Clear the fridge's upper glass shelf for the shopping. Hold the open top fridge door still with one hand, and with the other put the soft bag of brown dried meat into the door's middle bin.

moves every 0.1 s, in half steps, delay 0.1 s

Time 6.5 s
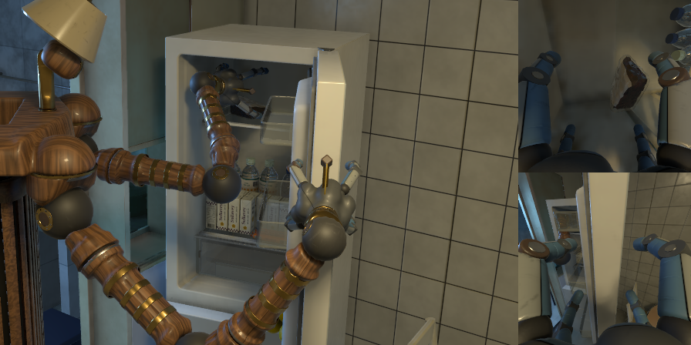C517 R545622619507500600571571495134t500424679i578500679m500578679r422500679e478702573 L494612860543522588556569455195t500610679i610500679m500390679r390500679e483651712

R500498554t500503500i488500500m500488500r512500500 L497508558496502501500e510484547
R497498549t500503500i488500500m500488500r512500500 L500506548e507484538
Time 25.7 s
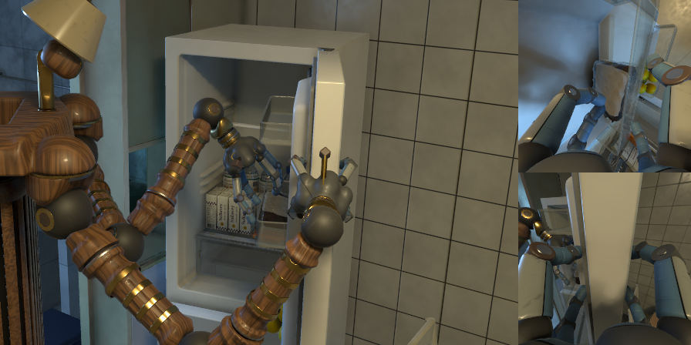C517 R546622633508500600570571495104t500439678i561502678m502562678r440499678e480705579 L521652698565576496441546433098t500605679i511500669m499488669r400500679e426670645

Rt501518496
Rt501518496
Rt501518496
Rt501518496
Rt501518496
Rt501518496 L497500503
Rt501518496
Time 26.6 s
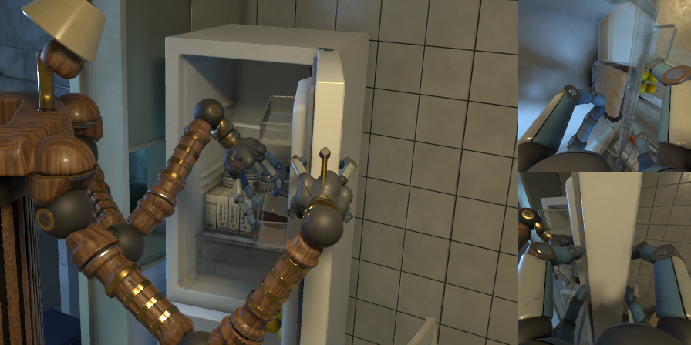C517 R546622633508500600570571495104t500439678i561502678m502562678r440499678e480705579 L521653698565576496441546433098t500605679i511500669m499488669r400500679e426670645

Rt501518496 L495498503
Rt501518496 L488490505499498497500
Rt501518496 L472476510500492492500
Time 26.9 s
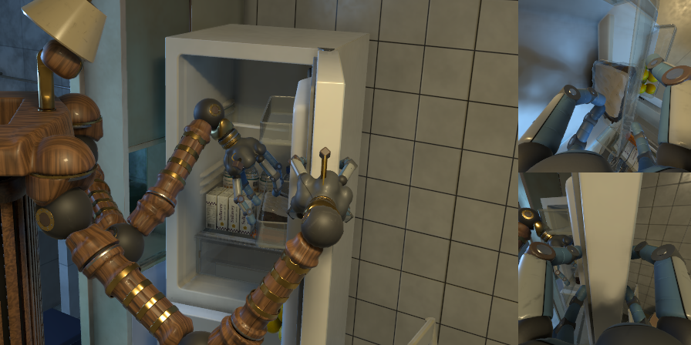C517 R546622633508500600570571495104t500439678i561502678m502562678r440499678e480705579 L521652698565576496441546433098t500605679i511500669m499488669r400500679e426670645

Rt501518496 L460468519500484487500
Rt501518496 L458470527500478487500
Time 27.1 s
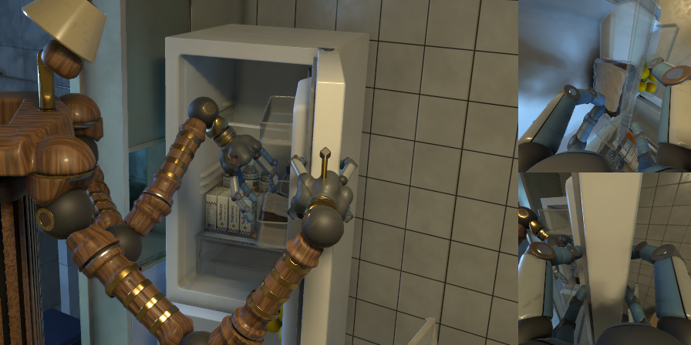C517 R546622633508500600570571495104t500439678i561502678m502562678r440499678e480705579 L518649699568574498446548431098t500605679i511500669m499488669r400500679e424670644

Rt501518496 L459474535502474488500
Rt501518496 L460478542504470487500e475530499
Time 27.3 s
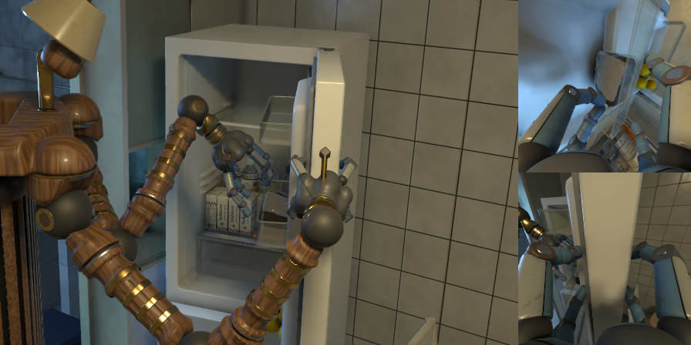C517 R546622633508500600570571495104t500439678i561502678m501562678r440499678e480705579 L514646703571570504455550427098t500605679i511500669m499488669r400500679e422672644

Rt501518496 L461480544504466487500
Rt501518496 L458482546504464487500
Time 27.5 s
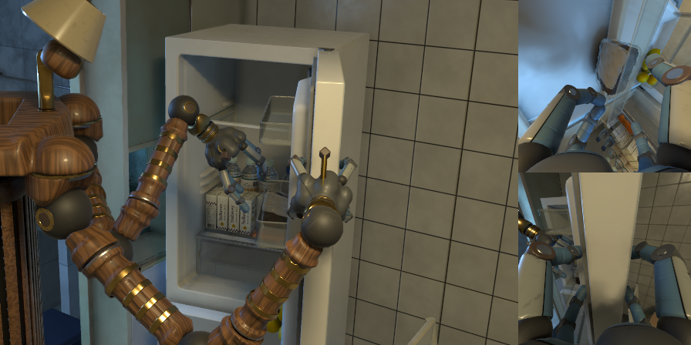C517 R546622633508500600570571495104t500439678i561502678m501562678r440499678e479705579 L510644708574566514466553423098t500605679i511500669m499488669r400500679e419675643

Rt501518496 L458480546504464487500
Rt501518496 L461480544506466489500
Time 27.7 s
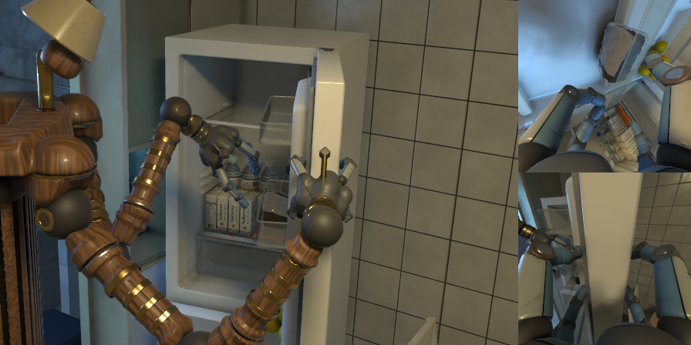C517 R546622633508500600570571495104t500439678i561502678m501562678r440499678e480705579 L505642713574562524480556419098t500605679i511500669m499488669r400500679e417679644

Rt501518496 L463482543505468491500
Rt501518496 L467486538503472490500
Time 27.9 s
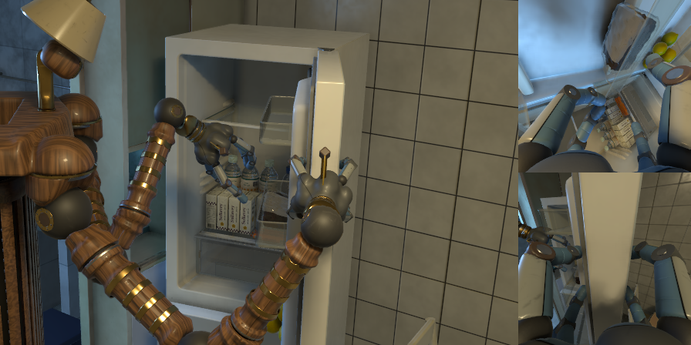C517 R546622633508500600570571495104t500439678i561502678m501562678r440499678e480705579 L502640717573559534492558419098t500605679i511500669m499488669r400500679e416682645

Rt501518496 L477490526502480492500
Rt501518496 L488496513
